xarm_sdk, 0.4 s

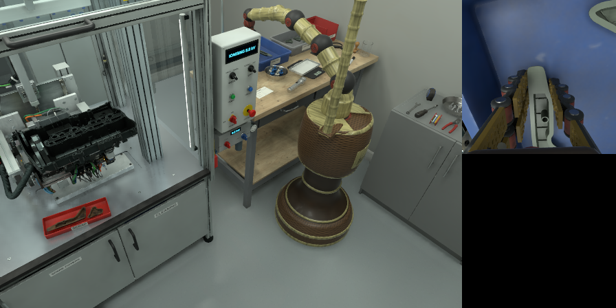R 820 -173 928, -1 1 -100, -35 -94 0, 27. Base. Camera -558 1547 1973, 49 -56 -67, -74 -67 2
arm.set_servo_cartesian([819.8, -173.1, 927.8, -179.8, 0.7, -20.6])
arm.set_gripper_position(173)
base.move(0.0, 0.0, 0.0)

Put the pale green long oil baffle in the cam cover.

arm.set_servo_cartesian([819.7, -173.4, 941.8, -179.8, 0.7, -20.6])
arm.set_gripper_position(122)
base.move(0.0, -0.1, 0.0)
